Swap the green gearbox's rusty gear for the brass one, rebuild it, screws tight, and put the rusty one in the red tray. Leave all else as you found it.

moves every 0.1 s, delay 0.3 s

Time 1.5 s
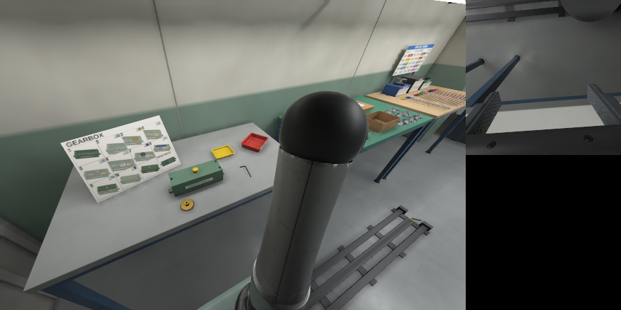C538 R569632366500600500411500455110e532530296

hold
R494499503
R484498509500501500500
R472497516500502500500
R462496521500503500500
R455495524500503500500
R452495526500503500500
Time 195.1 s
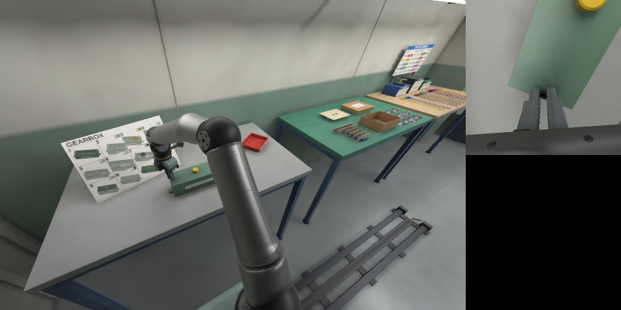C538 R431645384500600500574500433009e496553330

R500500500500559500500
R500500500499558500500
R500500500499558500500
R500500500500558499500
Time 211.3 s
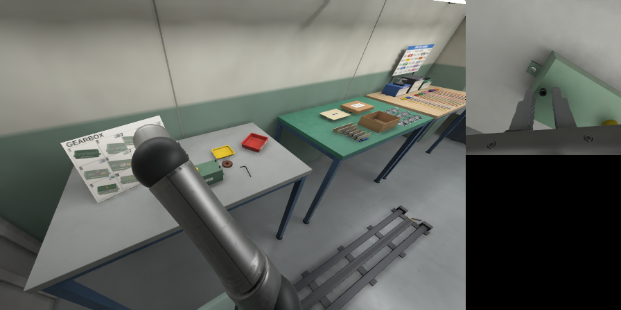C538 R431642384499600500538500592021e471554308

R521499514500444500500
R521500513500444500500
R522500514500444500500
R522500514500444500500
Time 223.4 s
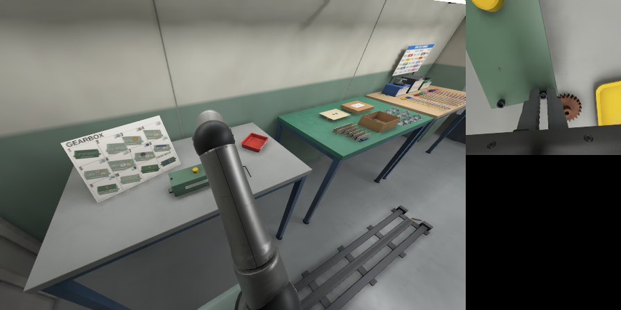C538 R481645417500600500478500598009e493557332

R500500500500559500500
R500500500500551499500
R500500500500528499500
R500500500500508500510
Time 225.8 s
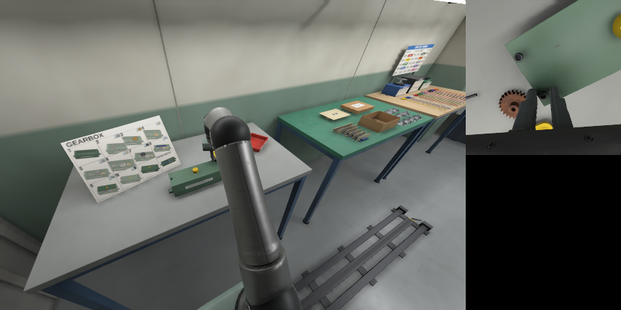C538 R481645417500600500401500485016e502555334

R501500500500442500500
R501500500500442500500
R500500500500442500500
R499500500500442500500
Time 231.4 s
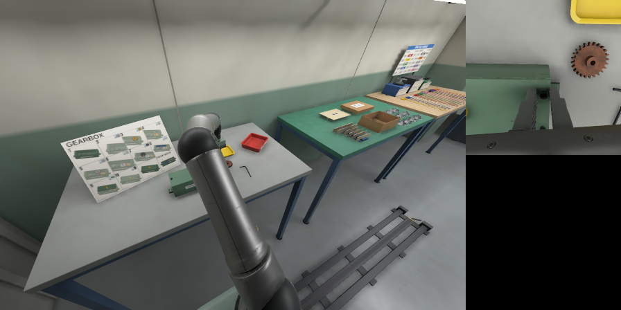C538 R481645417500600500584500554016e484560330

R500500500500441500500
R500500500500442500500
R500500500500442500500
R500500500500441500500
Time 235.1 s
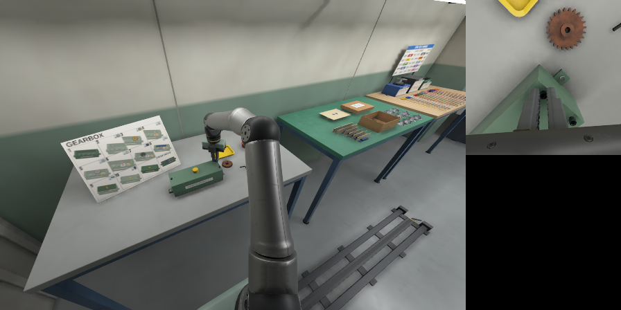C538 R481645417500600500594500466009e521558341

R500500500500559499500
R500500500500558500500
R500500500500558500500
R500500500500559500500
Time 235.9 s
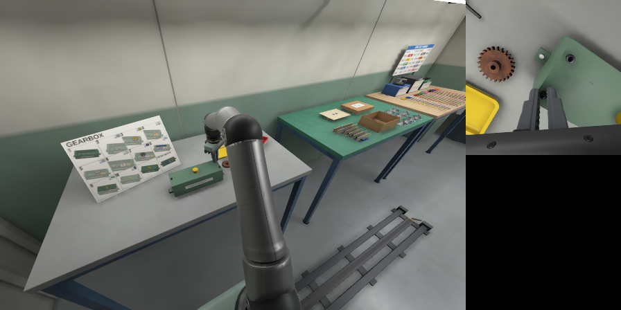C538 R481645417500600500446500416009e509555336

R500500500500558500500
R500500500500558500500
R500500500500559500500
R500500500500559499500
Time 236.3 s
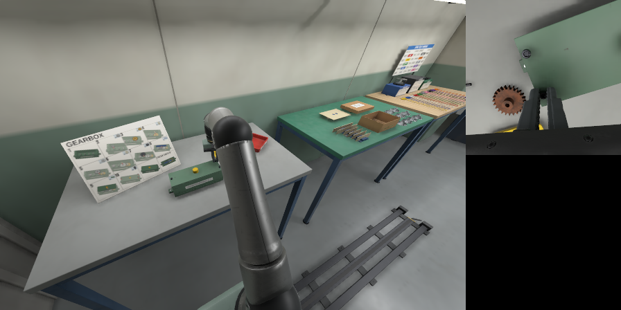C538 R481645417500600500401500490009e503555335

R500500500500558499500
R500500500500558500500
R500500500500558500500
R500500500500558500500
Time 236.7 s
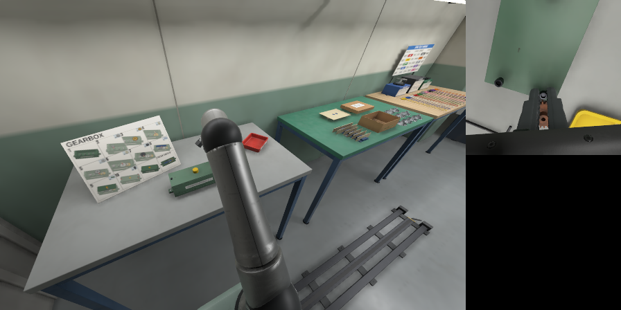C538 R481645417500600500430500572009e496556333

R500500500500558500500
R500500500500559500500
R500500500500559500500
R500500500500551499500
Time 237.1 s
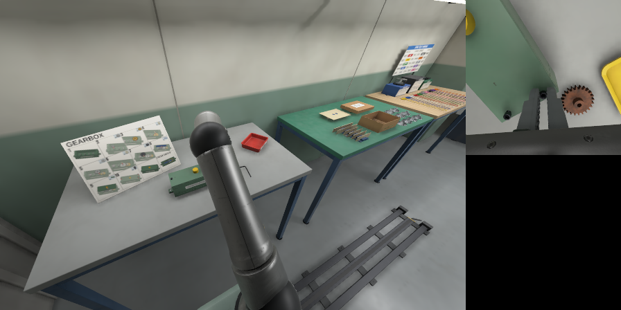C538 R481645417500600500512500599009e490558331

R500500500500529499500
hold
hold
R500500500500500500512
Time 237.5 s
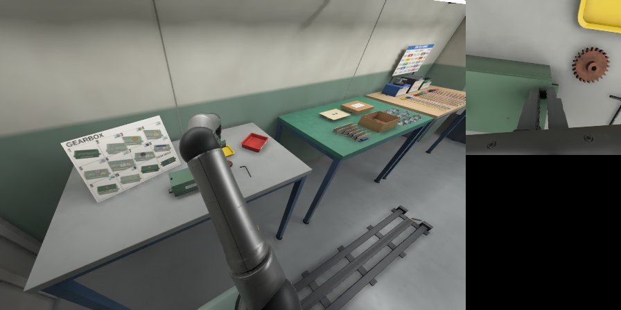C538 R481645417500600500583500556009e484560330

hold
R500500500500499500500
R500498500500485500500
R500495500500465500500
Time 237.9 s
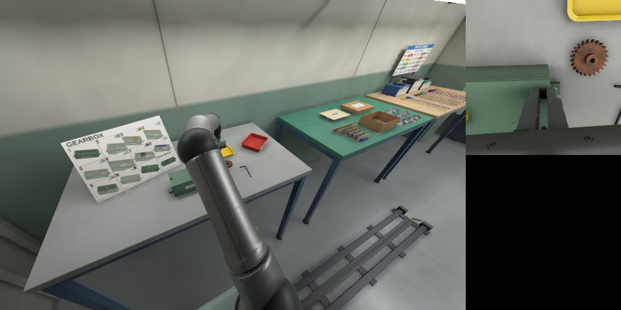C538 R481645417500600500587500550009e483561330

R500493500500452500500
R500493500500447500500
R501493499500445500500
R502494498500445500500
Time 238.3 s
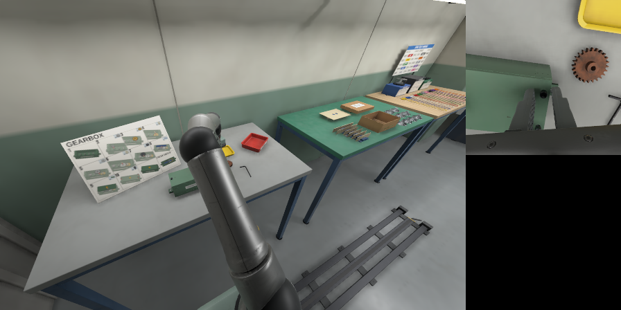C538 R481644417500600500571500570021e485560330

R502496497500444500500
R502497495500444500500
R502498494500445501500
R503499493499445500500
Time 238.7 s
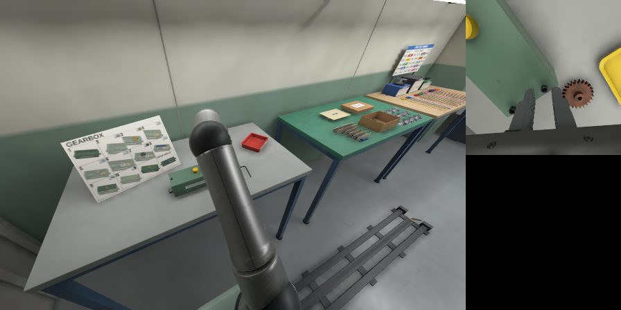C538 R481641416500600500496500600021e492556330

R504500494500445500500
R503501493500444500500
R504500493500445500500
R503500493500445500500
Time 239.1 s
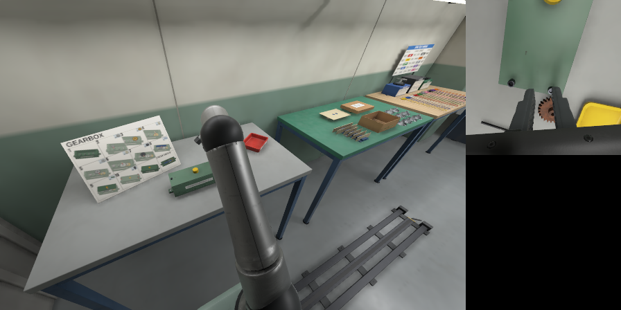C538 R482640414500600500422500563021e498552330

R503499493500444500500
R504500493500444500500
R504500493500445500500
R503500493500445500500
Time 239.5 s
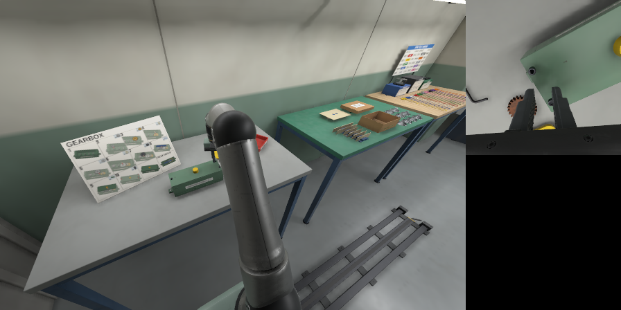C538 R484641411500600500401500483021e505549329

R503500493500445500500
R504501493500445500500
R503501494500444500500
R502501495500444499500
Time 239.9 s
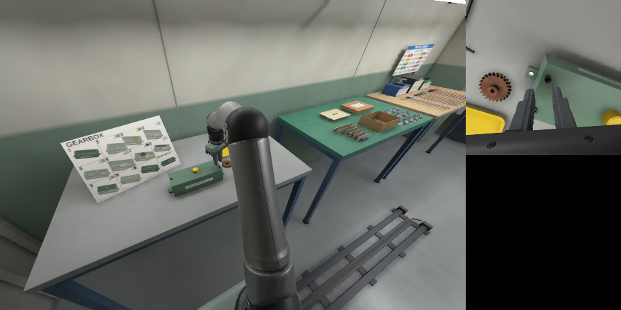C538 R485640408500600500448500415021e512547328

R502503497500445499500
R502504497500445500500
R501505498500445500500
R501505499500445500500
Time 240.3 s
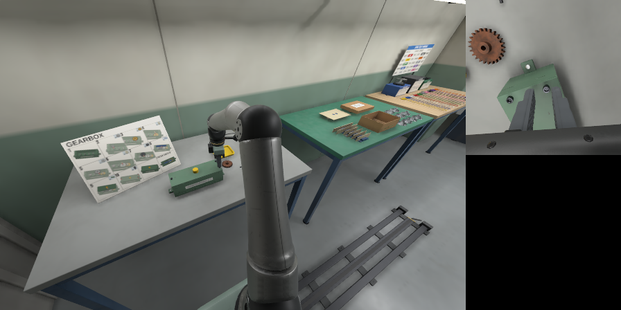C538 R486641405500600500530500405021e518546328

R500505500500448500500
R500505500500454500500
R500504500500469500500
hold
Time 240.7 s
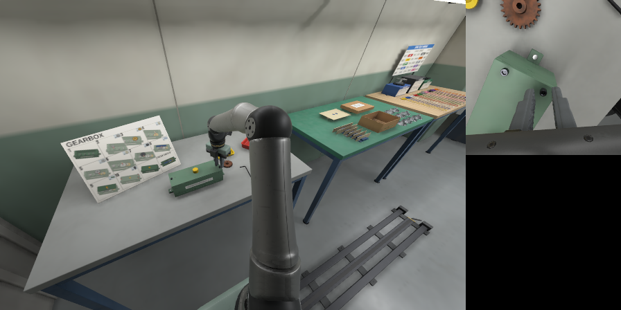C538 R487643404500600500592500460021e525548330

hold
R499499500500500500479
hold
R500500500
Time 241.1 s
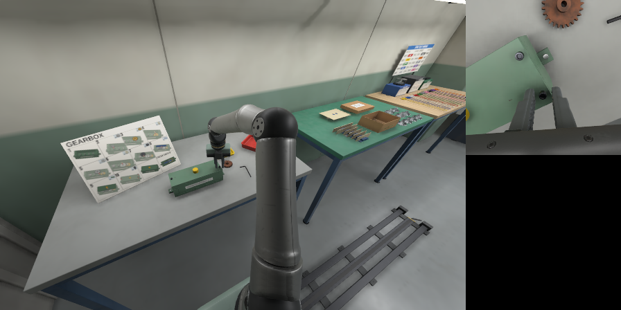C538 R487644404500600500600500505021e528549332

hold
R500500500500501500500
R500500500500518500500
R500500500500542500500
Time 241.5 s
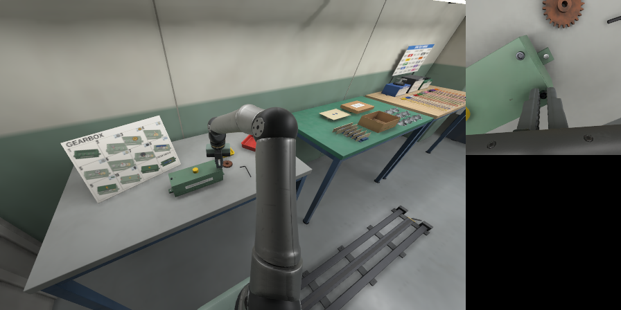C538 R487644404500600500600500506009e528549332

R500500500500555500500
R500500500500558500500
R500500500500558500500
R500500500500558500500
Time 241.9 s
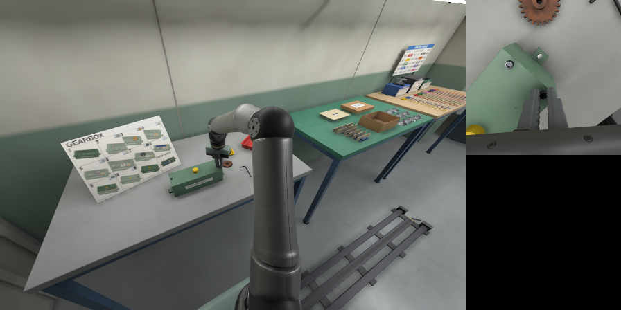C538 R487644404500600500593500464009e526548331

R500500500500558500500
R500500500499558500500
R500500500499558500500
R500500500500559500500
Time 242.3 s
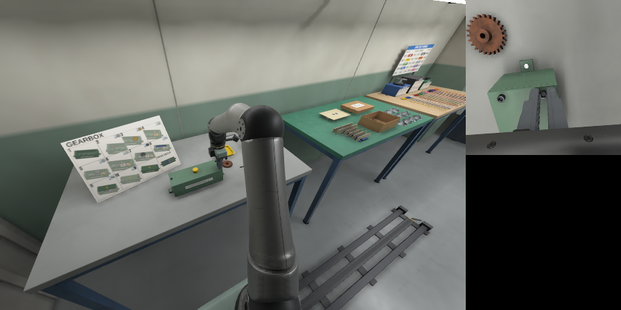C538 R487644404500600500530500405009e519547329

R500500500500558500500
R500500500500558500500
R500500500500559500500
R500500499499558500500
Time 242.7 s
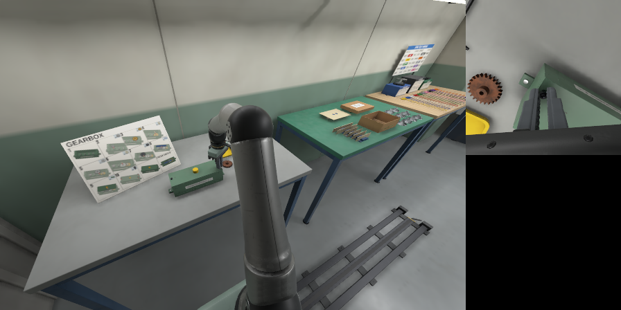C538 R487644404499600500445500417009e513546327

R500500499499558500500
R500500499500558500500
R500500499500558500500
R500500499499558500500
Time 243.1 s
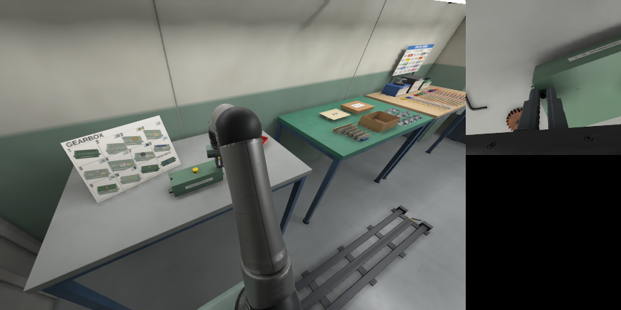C538 R487644404500600500400500491009e507546325

R500500499499559500500
R500500500500559500500
R500500500500558500500
R500500500500558500500
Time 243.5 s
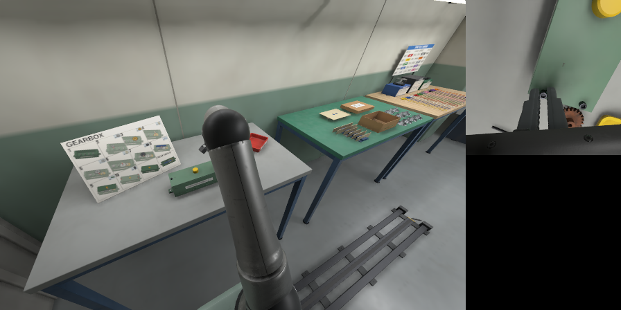C538 R487644404500600500431500572009e501547323

R500500500500559500500
R500501500500559500500
R500500500500558500500
R500500500499557500500e479508497
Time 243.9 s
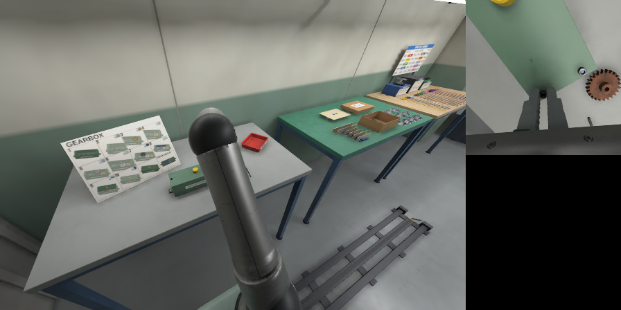C538 R487644404500600500513500599009e494548322

R500500500500541500500
R500500500500517499510
R500500500500503500507
hold
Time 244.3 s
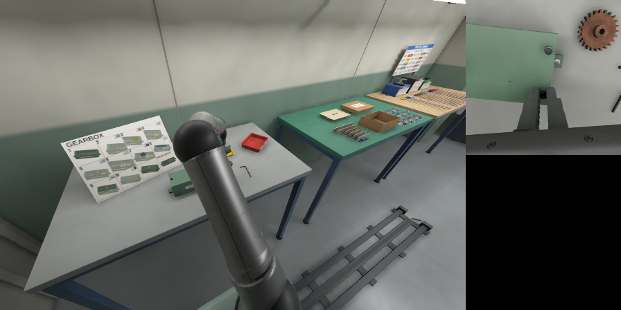C538 R487645404499600500584501555009e486551321

hold
R500500500500499499500
R500501500500482499500
R500501500500458500500
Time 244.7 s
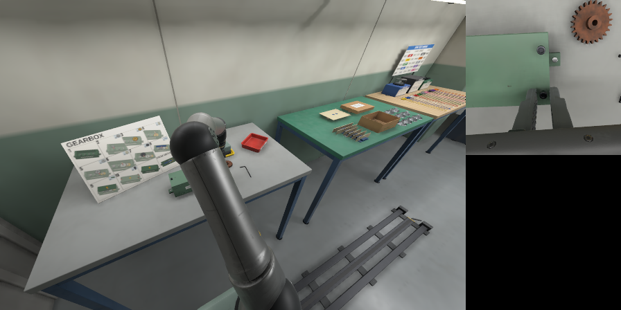C538 R487645404499600500587500548016e484552320

R501500500500445500500
R500499500500442500500
R500499500500442500500
R500500500500442500500
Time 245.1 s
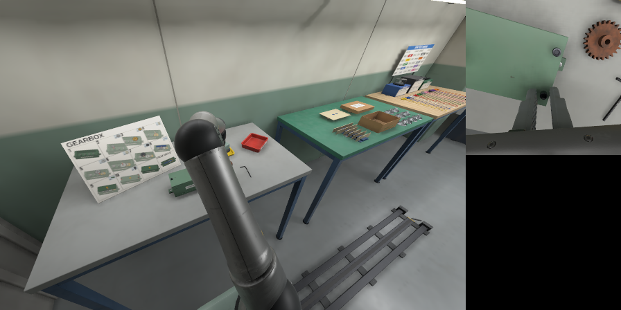C538 R487645404500600500560500580016e487551321

R500500500500442500500
R500500500500441500500
R500500500499442500500
R500500500499442500500
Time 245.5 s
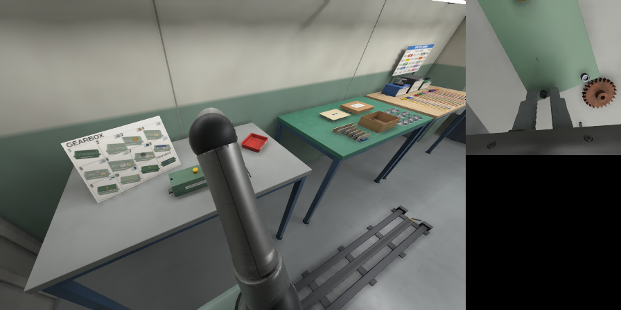C538 R487645404500600500475500597016e494548322

R500500500500441500500
R500500500500441501500
R500500500500442500500
R500500500500442500500
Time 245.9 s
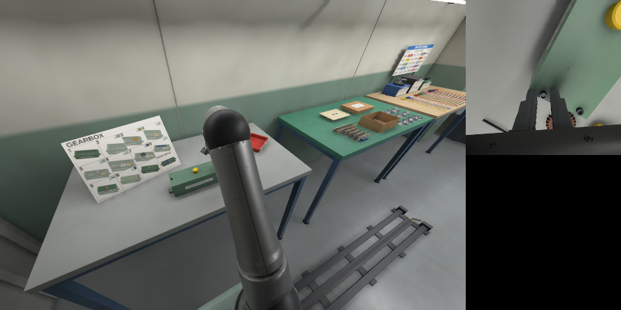C538 R487645404500600500409500541016e501547324

R500500500500442500500
R501500500500442500500
R500500500500442500500
R500500500500442500500
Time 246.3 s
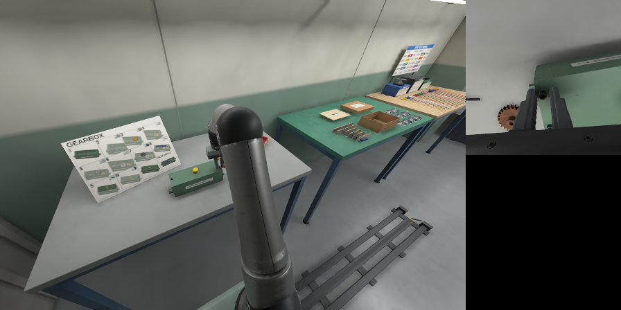C538 R487645404500600500411500454016e507546326

R500500500500441500500
R500500500500442500500
R500500500500442500500
R500500500500442500500
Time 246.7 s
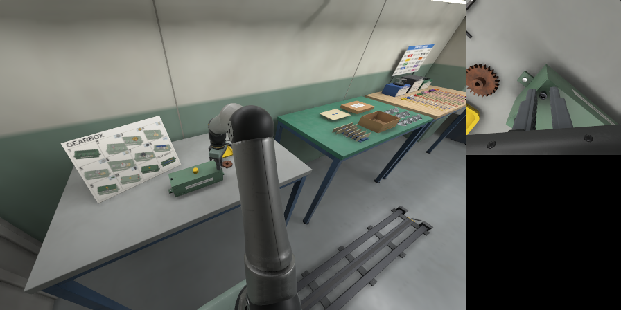C538 R487645404500600500480500402016e514546327

R500500500500442500500
R500500500500442500500
R500500500500442500500
R500500500500442500500
